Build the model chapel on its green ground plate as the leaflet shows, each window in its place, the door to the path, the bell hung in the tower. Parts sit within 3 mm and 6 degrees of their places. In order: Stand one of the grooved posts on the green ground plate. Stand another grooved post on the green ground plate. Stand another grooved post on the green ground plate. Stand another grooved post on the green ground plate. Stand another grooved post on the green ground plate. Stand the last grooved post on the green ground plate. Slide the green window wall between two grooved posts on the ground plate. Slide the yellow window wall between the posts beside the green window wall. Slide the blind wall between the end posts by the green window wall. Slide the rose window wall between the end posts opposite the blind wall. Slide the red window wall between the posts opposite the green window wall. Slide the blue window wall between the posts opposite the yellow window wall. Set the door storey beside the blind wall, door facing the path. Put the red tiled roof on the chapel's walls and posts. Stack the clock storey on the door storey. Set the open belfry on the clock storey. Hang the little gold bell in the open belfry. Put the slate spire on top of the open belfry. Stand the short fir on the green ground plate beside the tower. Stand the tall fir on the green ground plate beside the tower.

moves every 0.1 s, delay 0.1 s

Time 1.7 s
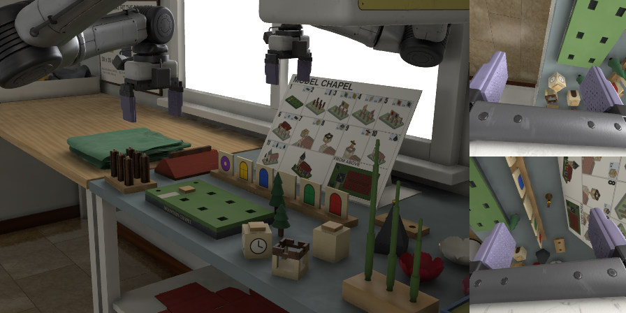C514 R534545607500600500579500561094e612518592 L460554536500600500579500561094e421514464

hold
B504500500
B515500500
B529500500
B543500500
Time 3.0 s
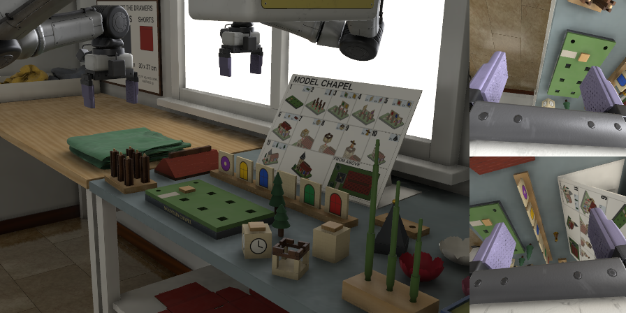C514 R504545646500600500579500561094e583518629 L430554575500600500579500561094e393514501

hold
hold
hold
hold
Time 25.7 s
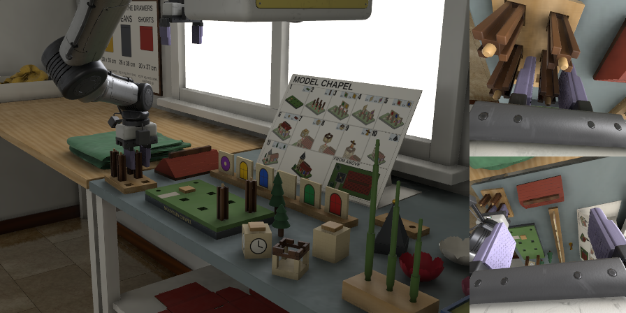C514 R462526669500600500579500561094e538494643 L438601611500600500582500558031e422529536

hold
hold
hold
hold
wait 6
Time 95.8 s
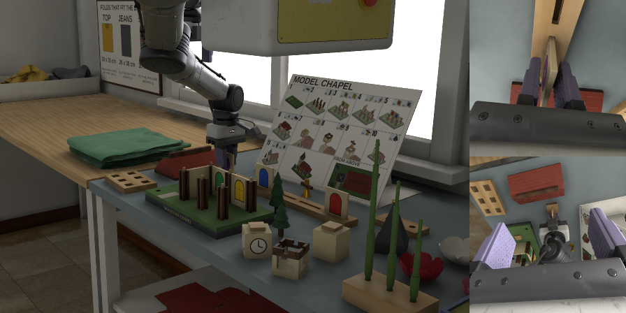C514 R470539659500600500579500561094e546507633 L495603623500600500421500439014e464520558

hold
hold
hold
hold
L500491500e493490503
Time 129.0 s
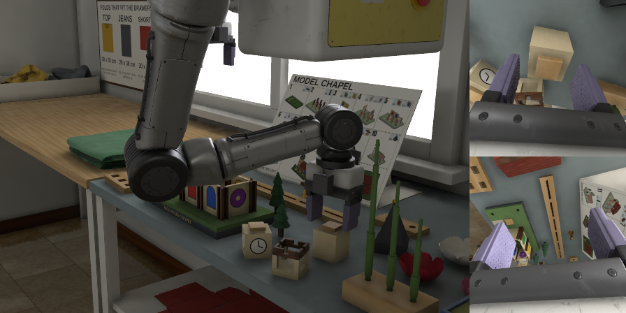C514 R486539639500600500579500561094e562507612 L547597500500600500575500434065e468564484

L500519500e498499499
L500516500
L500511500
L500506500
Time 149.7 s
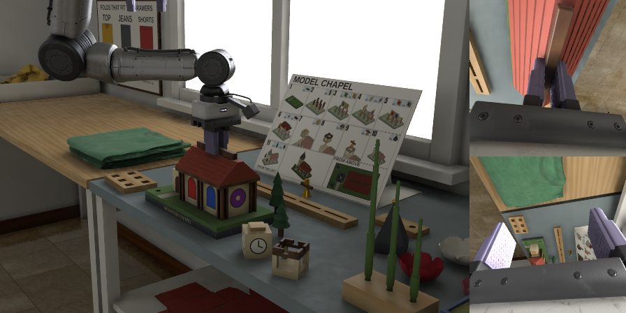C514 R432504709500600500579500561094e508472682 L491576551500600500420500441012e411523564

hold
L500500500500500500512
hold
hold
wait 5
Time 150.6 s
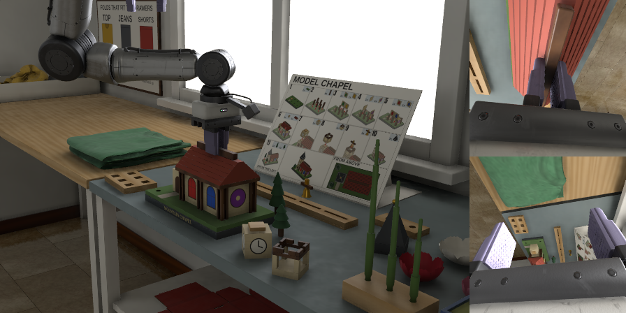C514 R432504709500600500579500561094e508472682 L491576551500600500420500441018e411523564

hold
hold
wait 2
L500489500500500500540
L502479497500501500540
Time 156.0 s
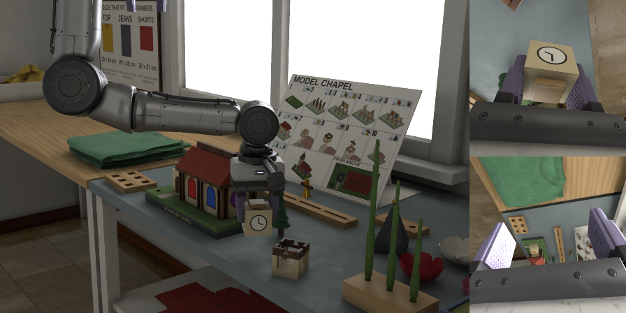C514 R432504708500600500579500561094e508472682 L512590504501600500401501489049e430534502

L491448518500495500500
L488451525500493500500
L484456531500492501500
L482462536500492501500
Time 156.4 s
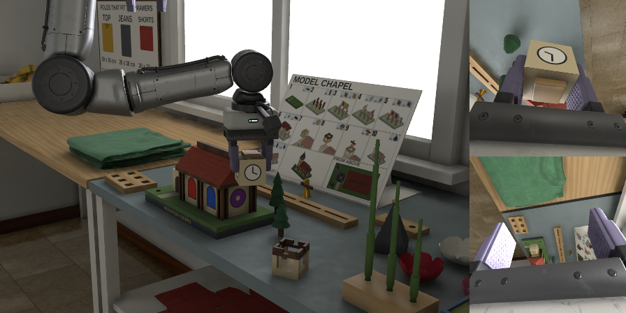C514 R432504708500600500579500561094e508472682 L507568512501600499402501480049e426534502

L479469541501491500500
L477474544501490500500
L478482543500491501500
L481487541500492500500e496502511
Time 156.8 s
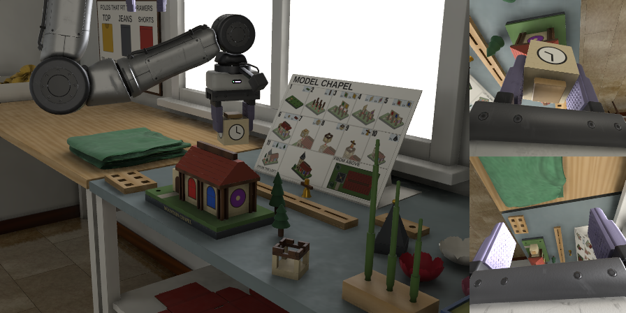C514 R432504709500600500579500561094e508472682 L498555529501600500406501467049e423534508

L481490542500492500500e510498480
L477491545500491500500e531494454
L474494546500491500500e541493458
L473498549501491501500e541497481
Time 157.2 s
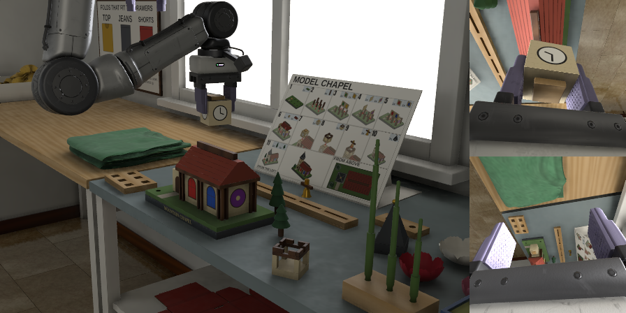C514 R432504708500600500579500561094e508472682 L489551548502600499410501456049e433533496

L473506549501491501500e530501502
L475517547501492501500e514505516
L479528541501493501500e500506519
L484540532501494501500e494504514
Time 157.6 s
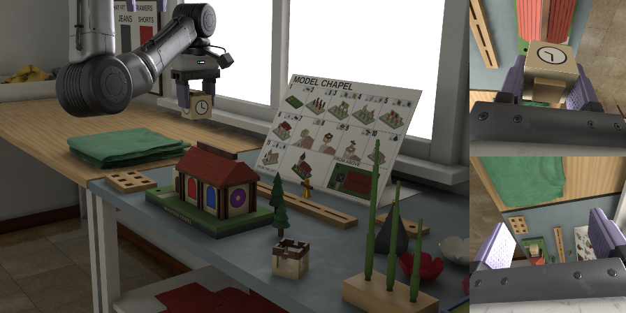C514 R432504709500600500579500561094e508472682 L479554566501600499416501446049e441534498

L489546521501495500500e493502507
L494545510e494501502
L497537504500499500500e496500500
L500526501
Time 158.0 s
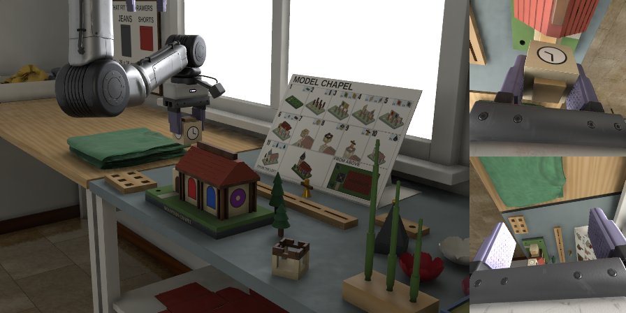C514 R432504708500600500579500561094e508472682 L473574576501600500420500440049e438535502

L501515500
hold
L500501500
L500500500
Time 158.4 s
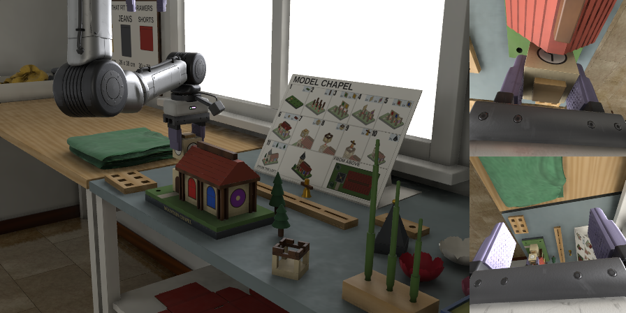C514 R432504708500600500579500561094e508472682 L473579576501600500420500440049e438535502

hold
hold
L500507500
L499514500
L499512500
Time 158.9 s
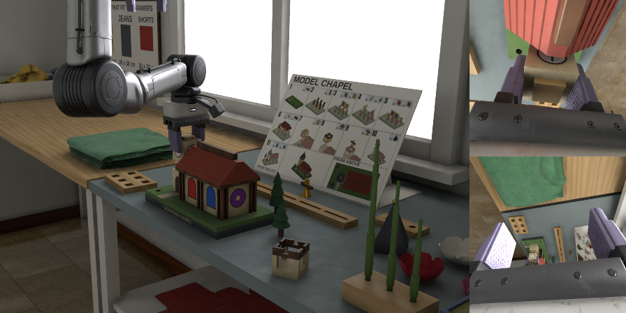C514 R432504708500600500579500561094e508472682 L473582576501600500420500440049e437535503

L499507500
L500505500
L500505500
L500505500
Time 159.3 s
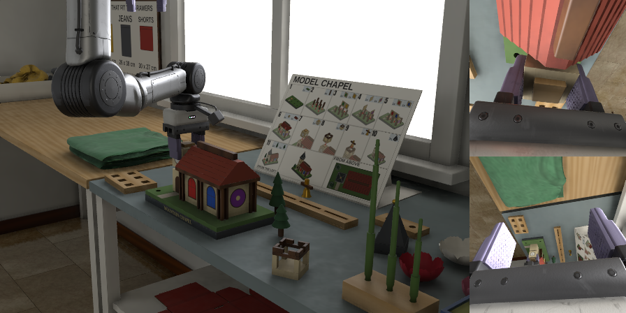C514 R432504708500600500579500561094e508472682 L473585576501600500420500440049e437535503

L500505500
hold
hold
L500501500500500500513
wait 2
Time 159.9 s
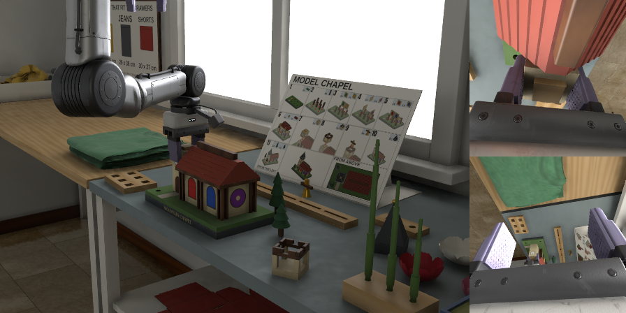C514 R432504708500600500579500561094e508472682 L473586576501600500420501440049e437535503

hold
hold
hold
hold
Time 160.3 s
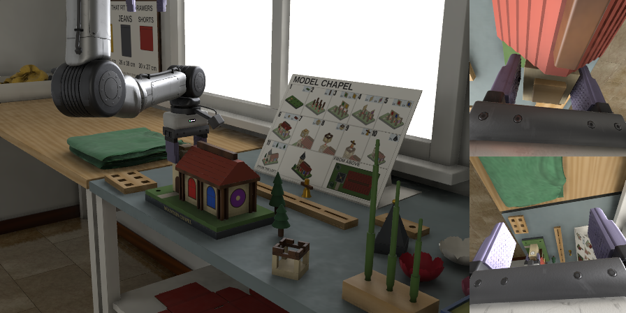C514 R432504708500600500579500561094e508472682 L473587576501600500420500440062e437535503

hold
L500489500500500500504
L501476499
L503462496e505499495
L506457489500499500500e508498491
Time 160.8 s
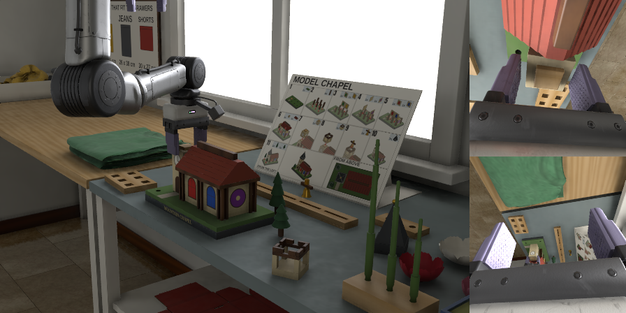C514 R432504709500600500579500561094e508472682 L473577575501600500420501440063e437535502

L515467474500497500500e510494479
L522484460500496500500e511490468
L527496452499495500500e512486461
L528501450499494500500e511483460
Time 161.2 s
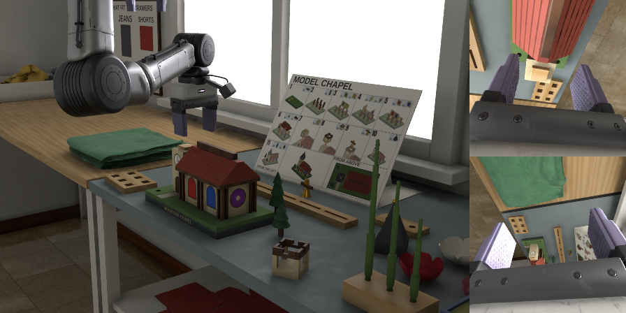C514 R432504708500600500579500561094e508472682 L482568561501600500423501436066e442531490

L529503450500494500500e509481460
L528504450500494500500e508480462
L528504450500493500500
L528503451500492500500
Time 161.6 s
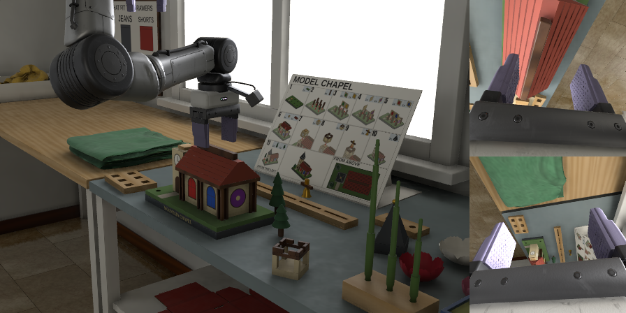C514 R432504708500600500579500561094e508472682 L494570539501600500430501429066e446522473

L528503451500493500500
L528503450500493500500
L529503450500492500500
L528503451500493500500
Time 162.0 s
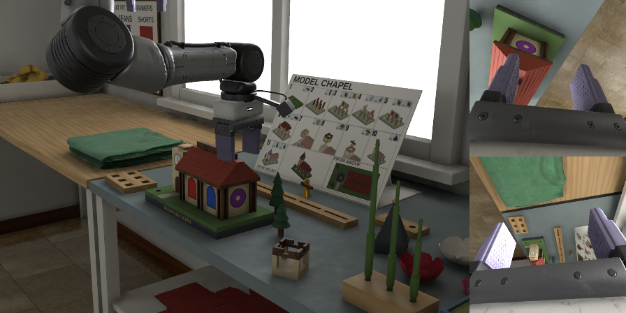C514 R432504708500600500579500561094e508472682 L507571518501600500439501421066e449512461

L528504451500493500500
L528505451500493500500
L527510452500494500500
L526517454500494500500
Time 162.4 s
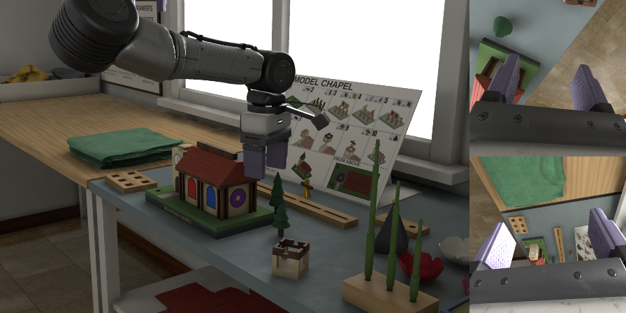C514 R432504708500600500579500561094e508472682 L519574497500600501447501415066e453504454

L522529461499495500500
L518539470499496500500
L510542483500497500500
L505539492
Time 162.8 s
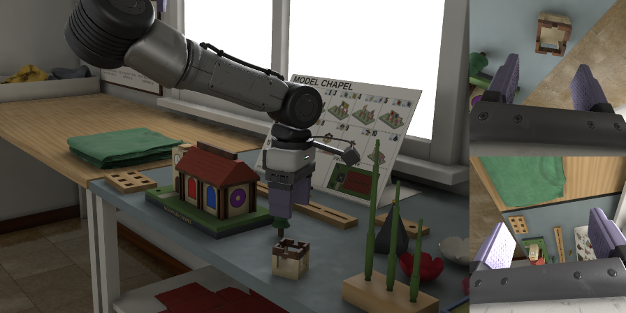C514 R432504708500600500579500561094e508472682 L527589484500600500453500412066e459506456

L501530497
L500520500
L499510501
L499503501
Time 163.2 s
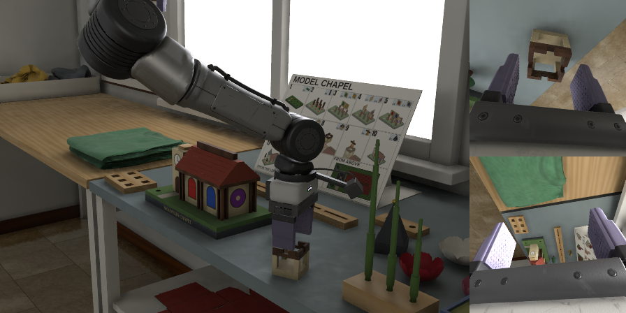C514 R432504709500600500579500561094e508472682 L527598483500600500453500412066e461509460

hold
hold
L500509500
L499518500500499500500
L499520501
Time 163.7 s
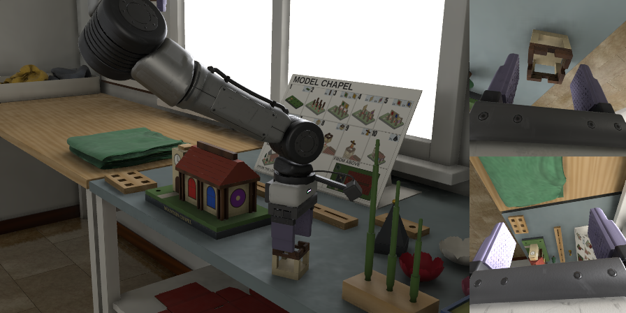C514 R432504708500600500579500561094e508472682 L527599483500600500453500412066e461510461

L500516501
L500509500
hold
hold
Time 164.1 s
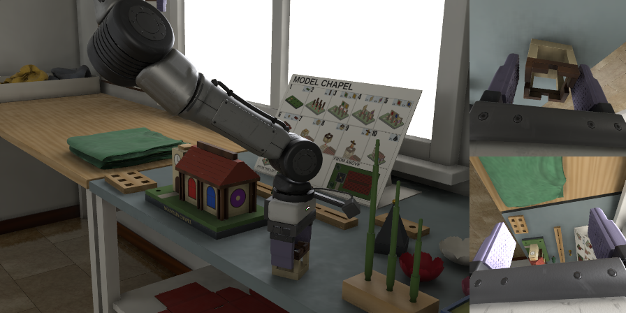C514 R432504709500600500579500561094e508472682 L527606483500600500454500411066e463512465

hold
L501500500500500500460
L500500500500500500460
L500500500500500500460
hold
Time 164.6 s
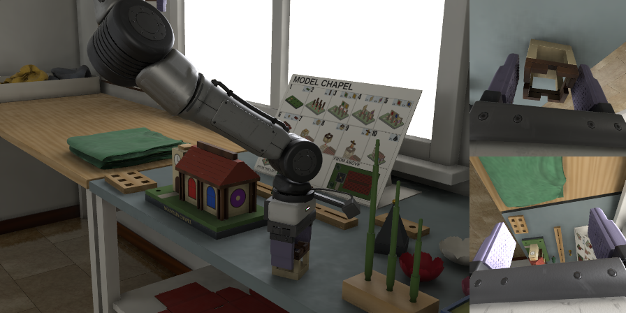C514 R432504708500600500579500561094e508472682 L527606483500600500454500411066e463512465

hold
L500500500500500500460
L500500500500500500460
L500500500500500500490
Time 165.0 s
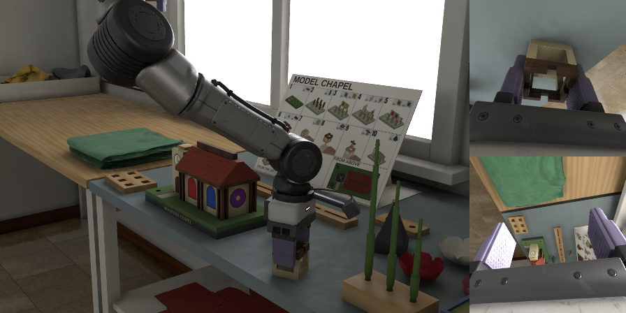C514 R432504708500600500579500561094e508472682 L527606483500600500454500411050e463512465

L500500500500500500490
L500500500500500500490
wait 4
L500491500
L500480500
L500467500
L499458503
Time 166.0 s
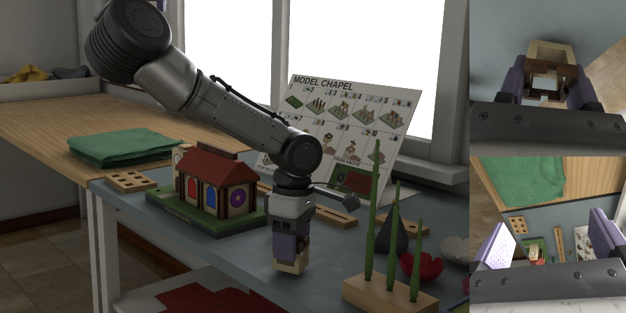C514 R432504709500600500579500561094e508472682 L526600483500600500454500411050e461509460

L496452507500501500500
L493450511500503500500
L490451518500504500500
L487454524501504501500
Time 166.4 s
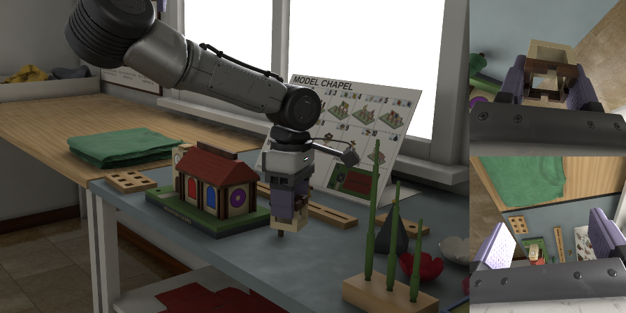C514 R432504708500600500579500561094e508472682 L524580487501600500451500413050e456502452

L482461531501505501500
L479467536500506501500
L476476542500506501500e493511507
L475483546500506500500
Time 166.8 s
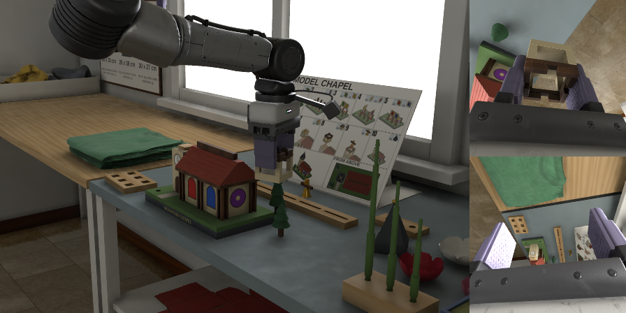C514 R432504708500600500579500561094e508472682 L517563500500600500445500417050e452502452

L474490547500507500500
L474494548501507500500
L474498547501507501500
L473500548500507501500
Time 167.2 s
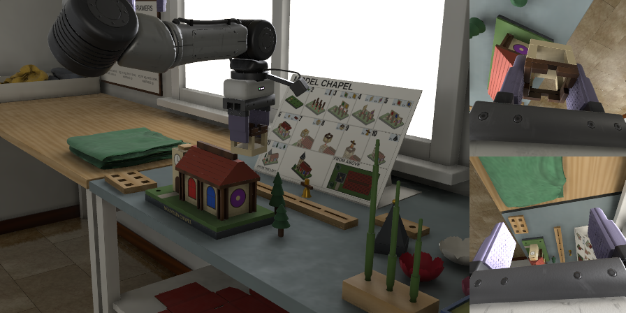C514 R432504708500600500579500561094e508472682 L505559520500600500437501423050e451511460

L473501547500507500500
L473502548500506500500
L473502547500506500500
L473501547500506500500
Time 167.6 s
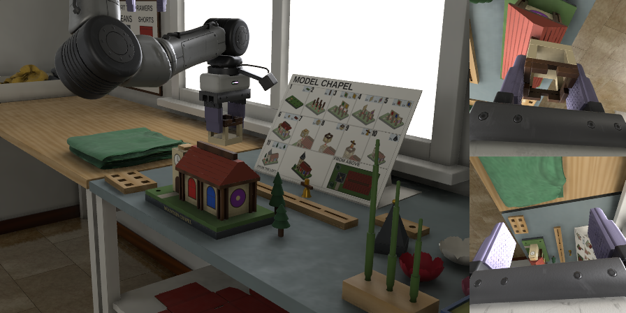C514 R432504708500600500579500561094e508472682 L494560540500600500429500429050e449522473

L473501547501506500500
L473501547500506500500
L473501548500505500500e494518541
L474502546500504500500e494514539
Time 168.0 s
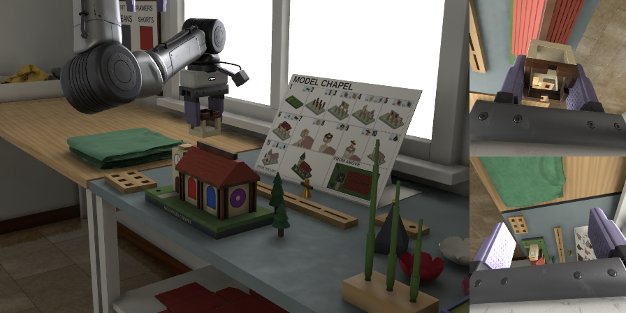C514 R432504708500600500579500561094e508472682 L482560560500600500423500436050e446531491

L478506538500504500500e493511533
L483511529e492508524
L491514516501501500500e494504512
L496513506e496500503
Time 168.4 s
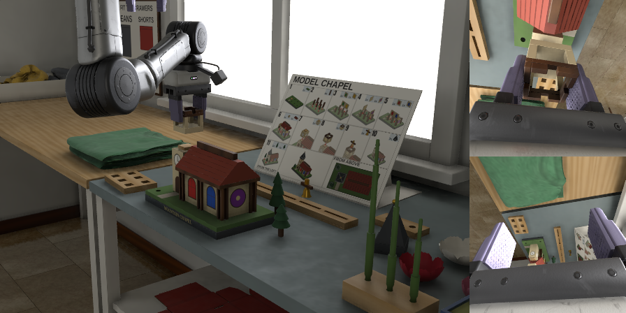C514 R432504709500600500579500561094e508472682 L473564576500600500420501440050e443534501

L499508500
hold
hold
hold
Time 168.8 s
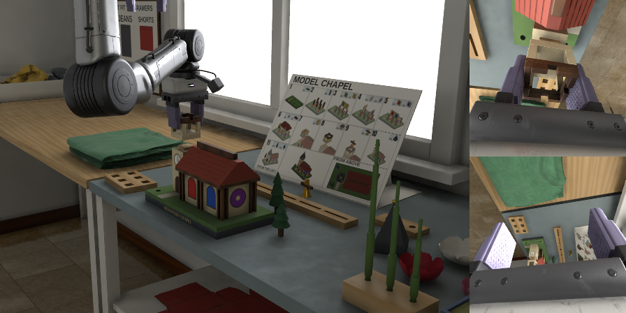C514 R432504709500600500579500561094e508472682 L473567576500600501420501440050e443534501

L501507499
L501513499
L501512500
L500508500
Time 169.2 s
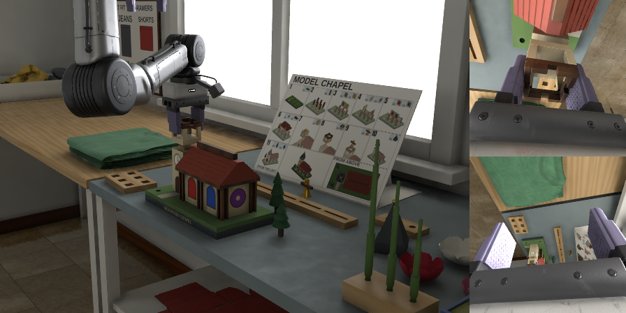C514 R432504708500600500579500561094e508472682 L473570576500600501420501440050e442534500

L500505500
L500505500
L500505500
L500505500
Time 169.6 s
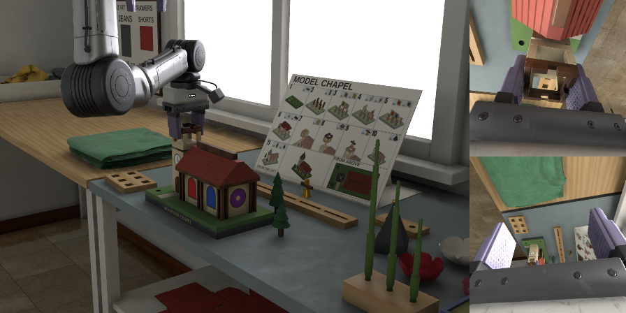C514 R432504708500600500579500561094e508472682 L473573576500600501420501440050e442534500

hold
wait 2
L500501500500500500512
hold
hold
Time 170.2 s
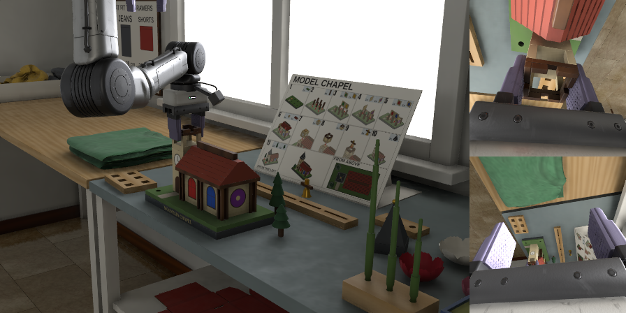C514 R432504708500600500579500561094e508472682 L473573576500600501420501440050e442534500

hold
L500500500
hold
hold
hold
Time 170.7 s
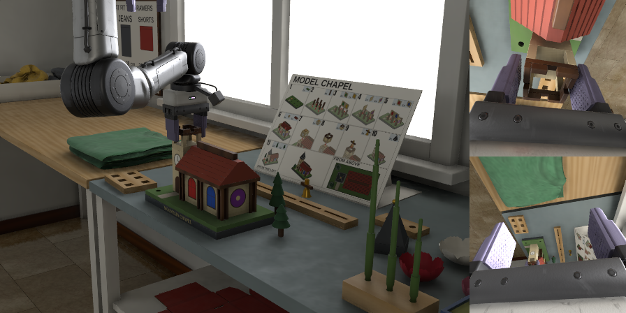C514 R432504709500600500579500561094e508472682 L473574576500600501420501440062e442534500

R500500500500500500460 L500489500
R500500500500500500460 L498477500
R500500500500500500460 L489469498e498500500
L476467495e491500497
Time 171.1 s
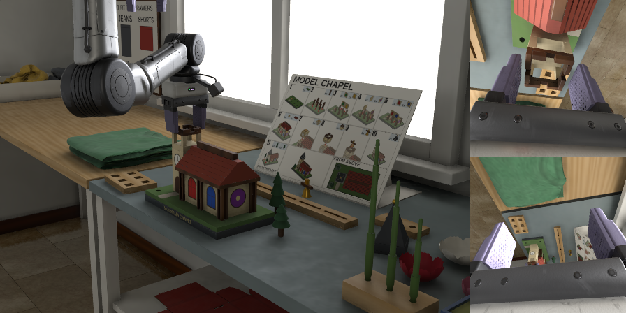C514 R432504709500600500579500561088e508472682 L471565576500600501420501440062e441534500

R500500500500500500460 L461474491e479498492
R499500500500500500460 L451483490e469495488
R499500500500500500460 L446488489e465493485
R500500500500500500465 L446489488e464491485
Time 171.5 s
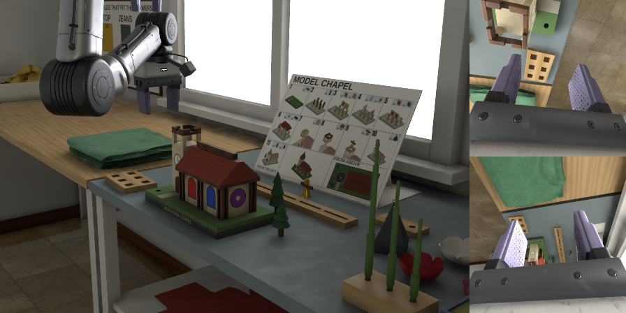C514 R432504709500600500579500561054e508472682 L452556571501600501420501440062e430532495

L446489488e464489485
L446489488e464487485
L445489489e464485485
L445489489499500501500e465483485
